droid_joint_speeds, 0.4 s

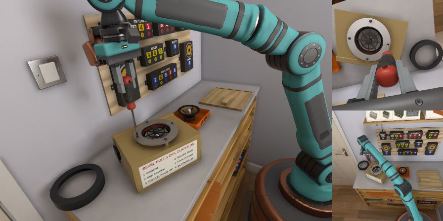R joints -35 22 52 0 106 46, 697 452 1144, 0 0 -100, 19 98 0, 30. Camera 377 824 1301, 43 -78 -46, -90 -43 -10

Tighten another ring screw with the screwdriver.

[0.01, -0.01, 0.02, 0.00, -0.03, -2.07, 0.81]
